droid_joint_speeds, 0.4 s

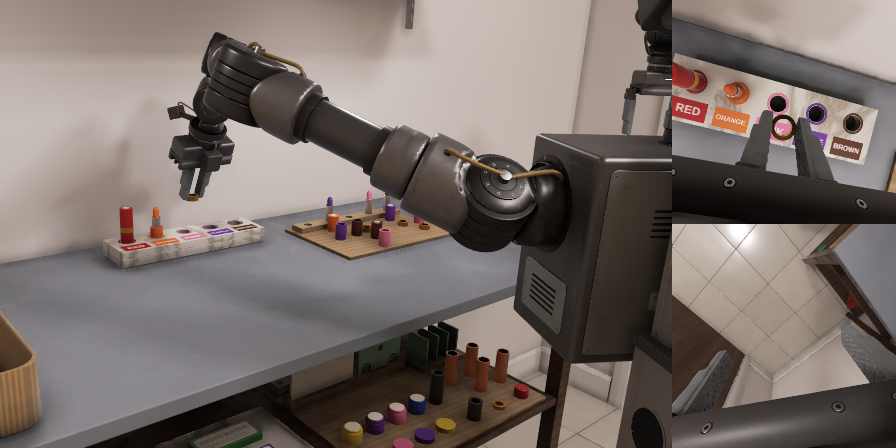R joints 141 16 -141 69 -84 55 122, 572 -311 263, 0 0 -100, 0 100 0, 110. L joints 131 59 -133 69 -72 6 -50, 578 657 120, 34 21 -92, 54 -84 0, 23. Torso joints 549. Base. Camera -761 623 460, 94 -18 -29, -17 -98 5

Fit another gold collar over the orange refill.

[0.00, 0.00, 0.00, 0.00, 0.00, 0.00, 0.00, 0.00, -0.03, 0.05, -0.07, -0.41, 0.04, 0.13, -0.41, 1.00, 0.000, 0.000, 0.000, 0.000]
